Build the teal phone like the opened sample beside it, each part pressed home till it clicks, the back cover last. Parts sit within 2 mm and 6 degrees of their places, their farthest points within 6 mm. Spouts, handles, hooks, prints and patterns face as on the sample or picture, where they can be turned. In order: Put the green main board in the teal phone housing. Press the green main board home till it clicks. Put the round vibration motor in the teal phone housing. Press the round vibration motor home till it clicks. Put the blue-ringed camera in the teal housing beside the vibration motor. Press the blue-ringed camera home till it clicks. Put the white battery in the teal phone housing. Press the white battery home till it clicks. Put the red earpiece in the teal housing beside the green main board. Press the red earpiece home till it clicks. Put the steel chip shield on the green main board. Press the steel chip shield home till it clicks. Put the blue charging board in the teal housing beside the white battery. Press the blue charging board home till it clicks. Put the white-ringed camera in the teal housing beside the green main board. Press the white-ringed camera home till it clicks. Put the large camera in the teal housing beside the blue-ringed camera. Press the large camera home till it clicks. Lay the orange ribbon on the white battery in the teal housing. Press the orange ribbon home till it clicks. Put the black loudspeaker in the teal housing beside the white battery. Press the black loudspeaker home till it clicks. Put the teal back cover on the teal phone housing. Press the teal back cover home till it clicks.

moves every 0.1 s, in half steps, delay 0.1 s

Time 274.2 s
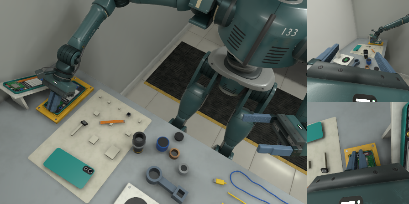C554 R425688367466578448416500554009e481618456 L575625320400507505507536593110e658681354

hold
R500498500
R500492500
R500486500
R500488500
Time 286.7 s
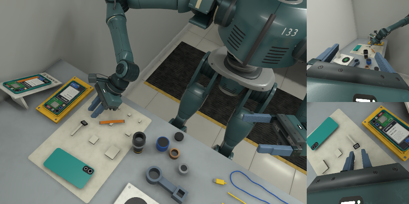C554 R465682362442577473459501591022e480623448 L575625320400507505507536593110e658681354

R572514494500534502500
R558514496500528500500
R538516498500518500500
R522516498500510500500
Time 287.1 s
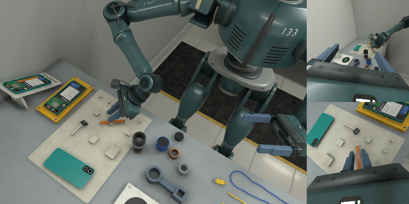C554 R480685360437577487482501598022e481630434 L575625320400507505507536593110e658680354

R510512500502506500500
hold
R500500500500500500500
R500500500
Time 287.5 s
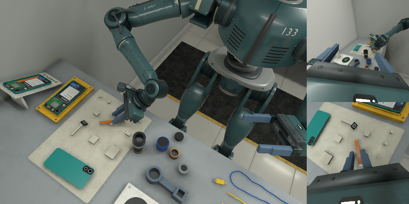C554 R483687360436577491487500599022e483633430 L575625320400507505507536593110e658680354

hold
R500502500
R500510500500498500500
R500518500
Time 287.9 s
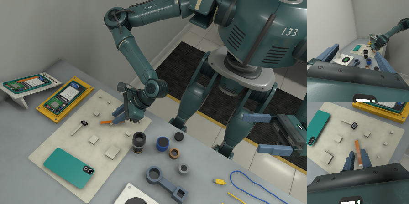C554 R483687360436577491487501599022e483633431 L576625320400507505507536593110e658680354

R500518500500498500500
R500512498
R500508500
hold
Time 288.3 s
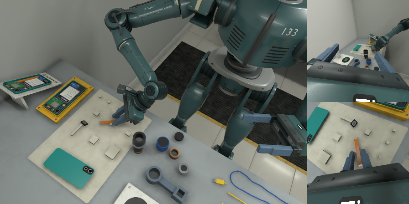C554 R483690360436577490485501599022e483634431 L575625320400507505507536593110e658680354

hold
R498500500500500500487
hold
hold
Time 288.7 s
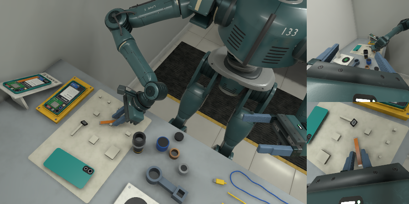C554 R483691360437577490485501599018e483634431 L576625320400507505507536593110e658680354

hold
hold
hold
R500486500
R496474502500498500500
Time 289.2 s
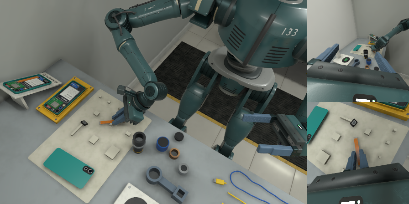C554 R483691360437577490485501599012e483634431 L575625320400507505507536593110e658680354

R480468512500490500500
R460470524500482500500
R440474536500472500500
R430480544500466500500
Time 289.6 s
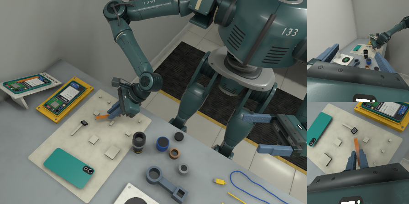C554 R477684364438577484476501597012e481630437 L576625320400507505507536593110e658680354

R426486546500464500500
R422492548500464500500
R424494548500464500500
R424496548500462500500
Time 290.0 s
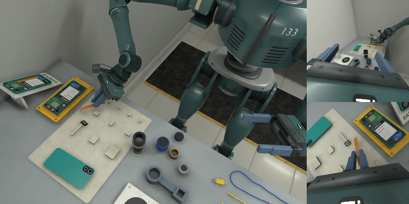C554 R462682373443576469452500588012e482619459 L576625320400507505507536593110e658680354

R426500546500462498500
R426504546500462498500
R426504546498464500500
R430506544498464500500
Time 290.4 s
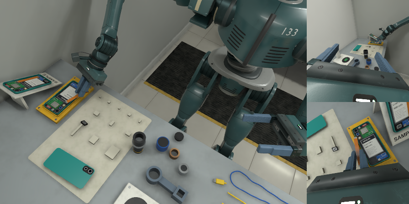C554 R446682383454577456431500572012e486610474 L576625320400507505507536593110e658680354

R440508538500468500500
R450510530500476502500
R466512520500484502500
R480514514500490500500
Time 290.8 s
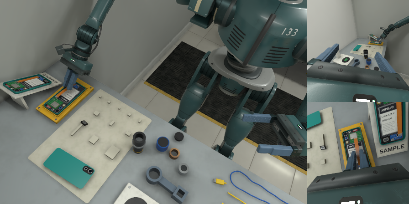C554 R434683391463576447418500557012e489607478 L575625320400507505507536593110e658680354

R492508506500494500500
hold
hold
hold
hold
